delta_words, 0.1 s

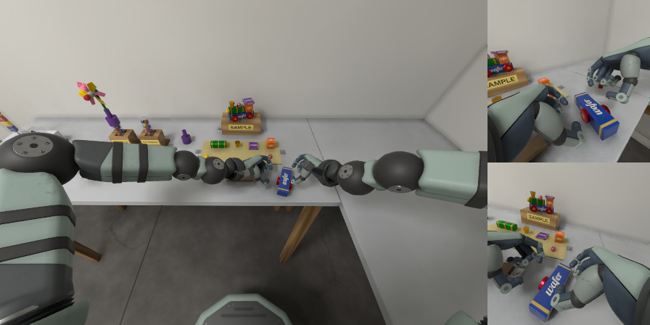R 146 421 349, -57 81 16, 26 -1 97, 24, tips 14 14 91, 13 65 92, 5 36 63, -8 34 55. L 85 441 355, 72 67 -15, -30 11 -95, 23, tips 13 -15 91, 13 -64 91, 6 -37 62, -8 -34 56. Base. Head 0 47. Camera 473, 0 73 68, 100 0 0

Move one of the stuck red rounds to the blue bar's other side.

R right 0 open 1t500500500i500500500m500500500 L right 2 down 2 near 1 tipnear 1 tipright 2 open 1t500500500i500500500m500500500r500500499
